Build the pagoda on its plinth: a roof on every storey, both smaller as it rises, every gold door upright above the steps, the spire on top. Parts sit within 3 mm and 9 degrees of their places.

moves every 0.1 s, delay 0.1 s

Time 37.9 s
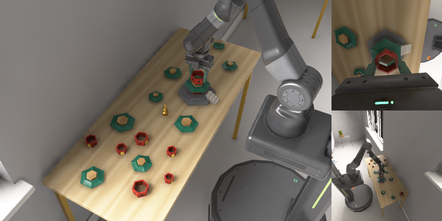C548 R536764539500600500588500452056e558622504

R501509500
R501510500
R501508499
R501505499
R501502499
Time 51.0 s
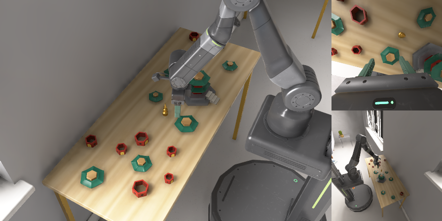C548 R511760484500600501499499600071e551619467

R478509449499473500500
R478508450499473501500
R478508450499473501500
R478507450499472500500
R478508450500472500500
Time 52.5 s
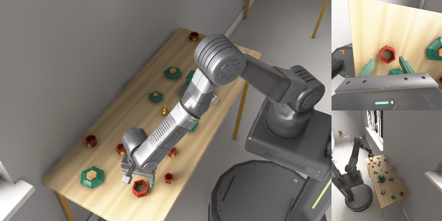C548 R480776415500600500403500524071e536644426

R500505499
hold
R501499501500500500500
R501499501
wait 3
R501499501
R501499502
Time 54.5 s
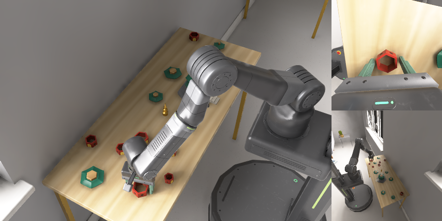C548 R480786415500600500403500524071e532651424

hold
R501499500500500500477
hold
hold
hold
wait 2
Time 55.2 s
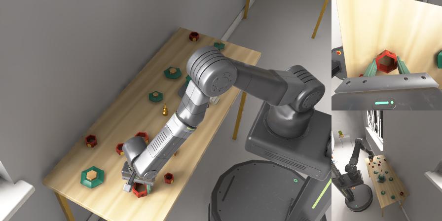C548 R480786415500600500403500524052e532651423

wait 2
R501497501500500500492
R502494503500501500500
R505489510500503500500
R509486518500505500500
R514484529500509500500
R519484539500512500500
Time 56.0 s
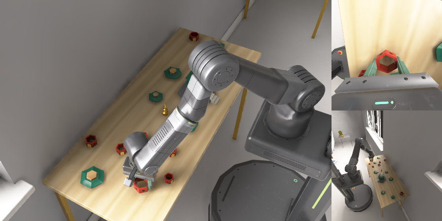C548 R482781420500600500404500529052e534644428

R522484546500514500500
R523485548500514500500
R523485548500514500500
R523486548500514500500
R523486548501515500500
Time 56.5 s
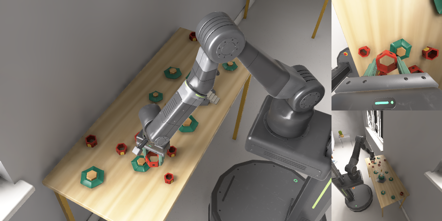C548 R493774445500600499415500553052e539632444

R523486548501515500500
R523485548501514500500
R523486548500514500500
R523486548500514500500
R523486548500515500500
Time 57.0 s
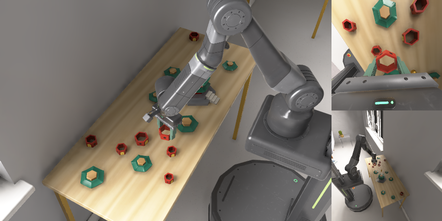C548 R505766470500600500432500573052e545624460

R523485548501515500500
R524486548501515499500
R523486548500514499500
R523486548500514500500
R523486548501514500500
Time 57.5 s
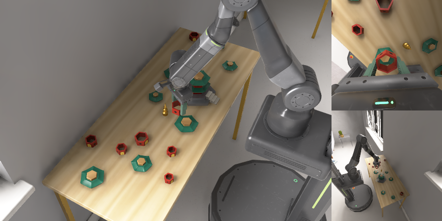C548 R517759496500600499454501589052e554617476

R523486548501515500500
R523486548501515500500
R522486548500514500500
R522488548500514500500
R521490546501514500500
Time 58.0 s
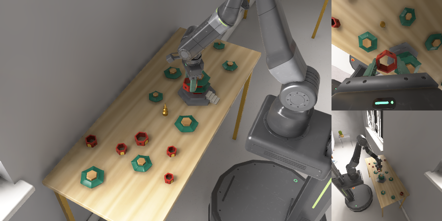C548 R529752522500600499480501598052e564614490

R519496540501512499500
R515502532501509499500
R510508520500506500500
R505509509500503500500
R502508503
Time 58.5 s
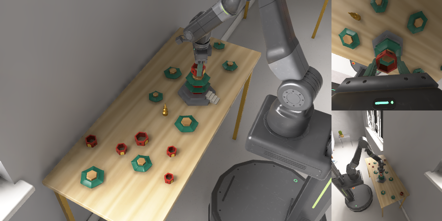C548 R537753539500600499497501600052e566616499

R501504501
hold
R500500499
hold
hold
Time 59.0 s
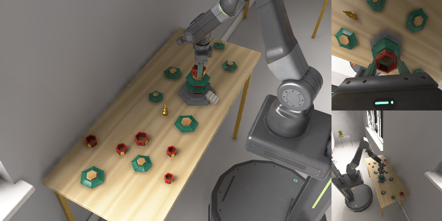C548 R537755539500600500497500600052e565617500

R501499499
hold
R501499498
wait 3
R501503499
R501506499
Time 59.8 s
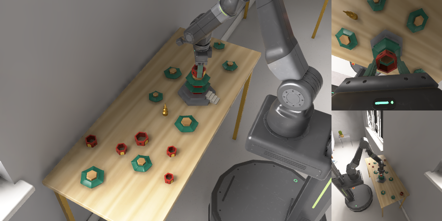C548 R537755539500600500497500600052e564617500

R501509499
R500509499
R500508499
R501505499
R501503499
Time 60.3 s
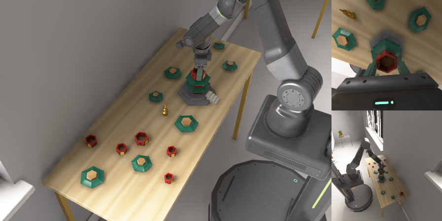C548 R537759539500600500497500600052e561619502

hold
hold
R501500500500500501515
hold
hold
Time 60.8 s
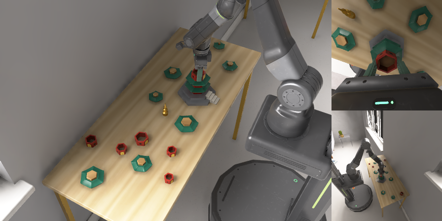C548 R537760539500600500497500600052e561619502

hold
hold
hold
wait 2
R500496499
R500491499
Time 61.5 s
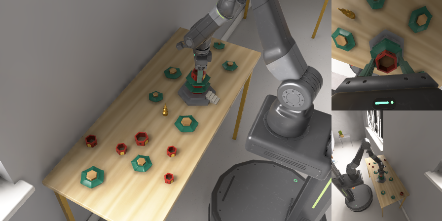C548 R537759539500600500497500600067e562619502

R501482499
R501475498500500500490
R499472492
R496475484
R493487473
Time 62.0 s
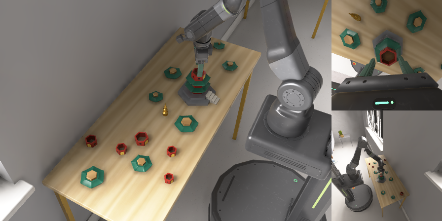C548 R536748536500600500497500600064e569613495

R490500464
R489514459500499500500
R488523457
R488529456
R488530457
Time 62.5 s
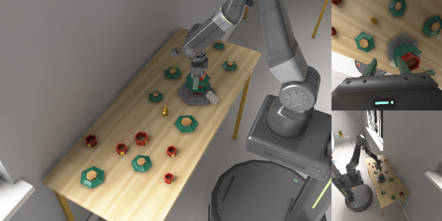C548 R530755514500600500496500600057e561614485

R489530457500499500500
R489530459
R491529464
R493526472
R496521483499499501500
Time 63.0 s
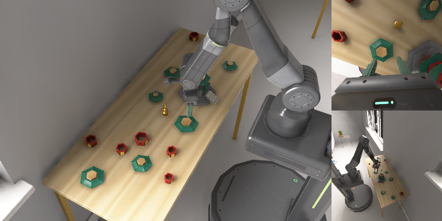C548 R524771495500600501495499600057e545624475

R498516492
R500510497
R500505499
hold
hold
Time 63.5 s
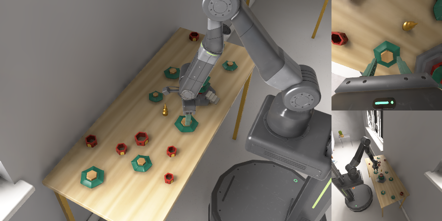C548 R523777492500600500494500600057e540628474

hold
hold
hold
R501500501
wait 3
R501507500
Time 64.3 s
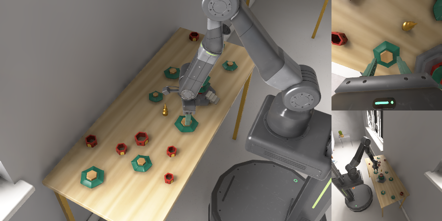C548 R523777493500600500495500600057e540629474

R501515500
R500516500
R501511500
R501506500
hold
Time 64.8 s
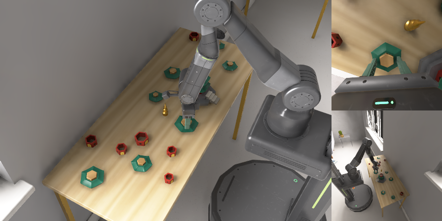C548 R523783493500600500495500600057e534634475

hold
R501499500500500500477
hold
hold
hold
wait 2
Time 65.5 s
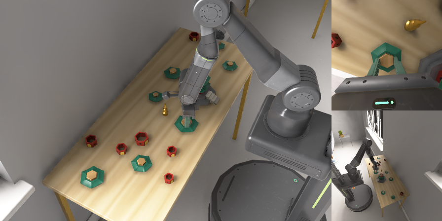C548 R523783493500600500495500600039e534634475

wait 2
R501497500500500500492
R501493501
R503485506
R504476511
R506468519500501500500
R508463525
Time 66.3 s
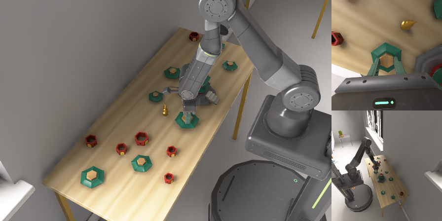C548 R524776496500600500495500600039e543626478

R509460529
R510459530
R510459531
R510460531500501500500
R510464532
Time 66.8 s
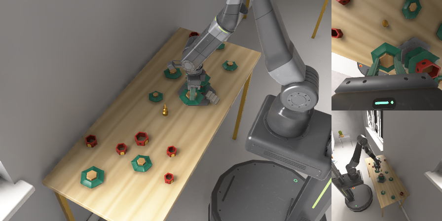C548 R529754512500600500496500600039e564613484

R510469535501501500500
R511479539
R512488541
R511498538
R510505530500501499500
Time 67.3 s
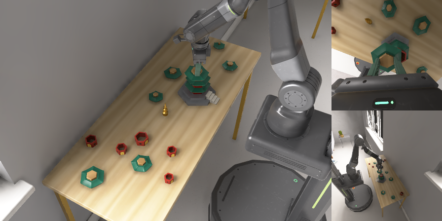C548 R534743532499600500497500600039e572610492

R506509518
R503509509
R502508502
R501505500
hold
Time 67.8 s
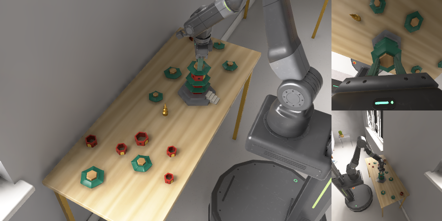C548 R537747539500600500498500600039e569613497

hold
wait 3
R500499498
hold
hold
hold
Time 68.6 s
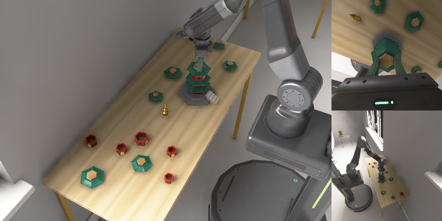C548 R536747539500600500498500600039e569613496

R501502500
R501505500
R501507499
R501507499
R501506499
R501504500
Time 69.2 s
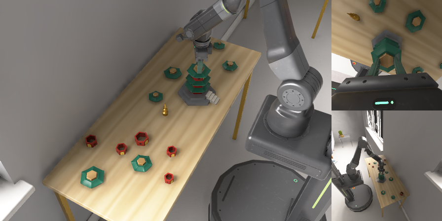C548 R537751539500600500498500600039e567615498

hold
hold
R501500499500500500515
hold
hold
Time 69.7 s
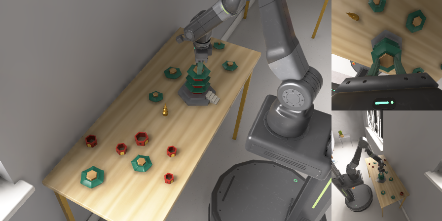C548 R537751539500600500497500600040e567615498

hold
R500500500
hold
hold
R501499499
R501496499
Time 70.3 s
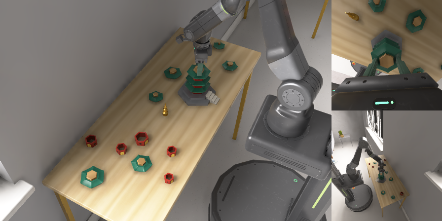C548 R536752539500600500497500600054e567615499

R500493498
R497489496
R493486491501501501514
R485487482
R478490472500502500500
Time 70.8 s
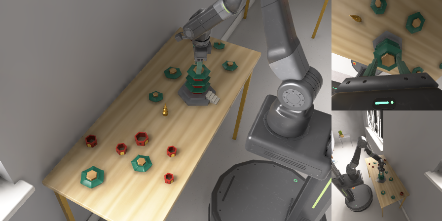C548 R534747536499600500498500600054e569612494

R471494466
R468498462500502500500
R467501460500502500500
R466502460499502500500
R467506461499503500500
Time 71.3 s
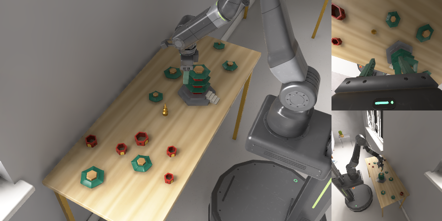C548 R518745517500600501502499600068e562613483

R468511462
R468515463500502501500
R469518464500502501500
R469520464500503501500
R470521464
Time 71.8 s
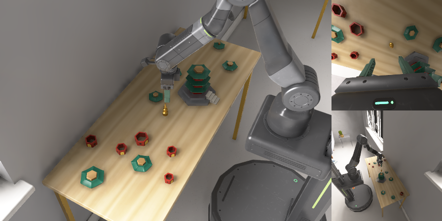C548 R500753497500600501506499600068e549621473

R470521464499502500500
R470521464499502500500
R470521465500502501500
R473521467500502501500
R478522474499502501500
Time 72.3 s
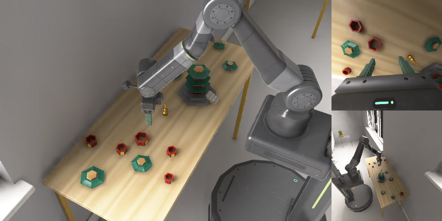C548 R484765478500600501510499599068e536632462

R484523482
R491522490500501500500
R497518496
R500512499
R501507500
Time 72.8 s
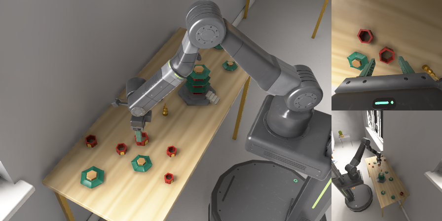C548 R477776471501600501512499599068e528641459

hold
hold
hold
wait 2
R501499502
hold
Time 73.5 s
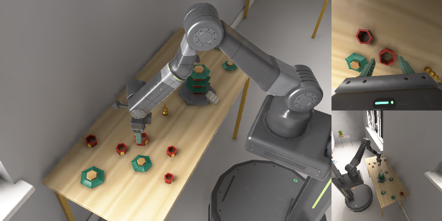C548 R477777471500600500512500599068e528642459

hold
hold
R502504500
R502510500
R501515500
R501516500
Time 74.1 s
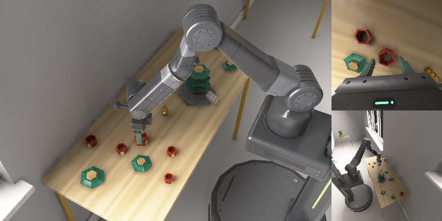C548 R478780471500600500512500599068e526644459

R501513500
R501509501
R501504501
hold
hold
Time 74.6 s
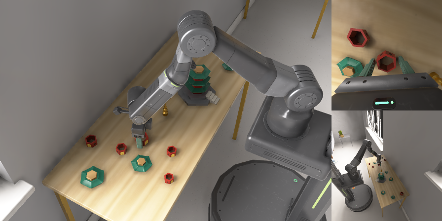C548 R478786471500600500512500599068e524647459

R501499500500500501477
hold
hold
hold
hold
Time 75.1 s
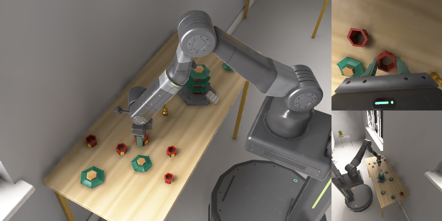C548 R478786471500600500512500599049e524647459

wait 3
R501497501500500500492
R503493502
R508486508
R514480515500499500500
R522476525500498500500
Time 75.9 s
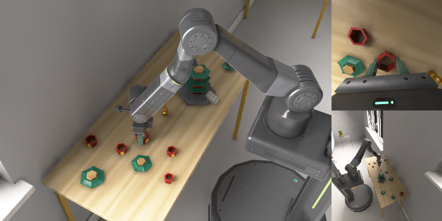C548 R480782473499600501512500599049e527643461

R528474532500498500500
R532472536500498500500
R534472538500498500500
R535473539500497499500
R535473538500497499500
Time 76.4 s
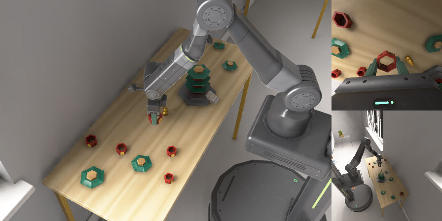C548 R495768491499600500508500600049e540628473

R534473538500498500500
R534473539500498500500
R535473539501498499500
R535473538501498499500
R534473538501497500500
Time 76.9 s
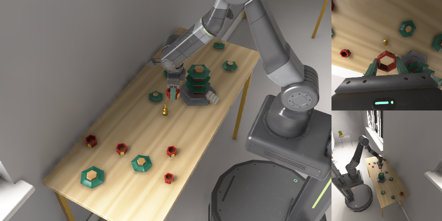C548 R513754512500600500504500600049e557617484

R534474538500497500500
R534476539500498500500
R534480538500498500500
R530489533501498499500
R525498527501498499500
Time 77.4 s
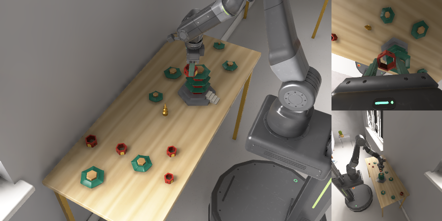C548 R531742532499600500499500600049e572611491

R516505518
R509509510
R504508503
R501505500
hold
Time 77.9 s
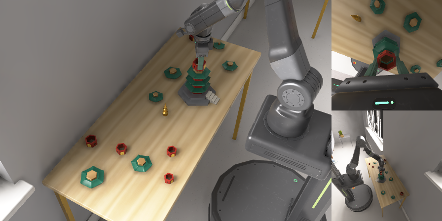C548 R537745539500600500498500600049e571612496

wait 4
R500500499
hold
hold
R501499499
hold
hold
R501496499
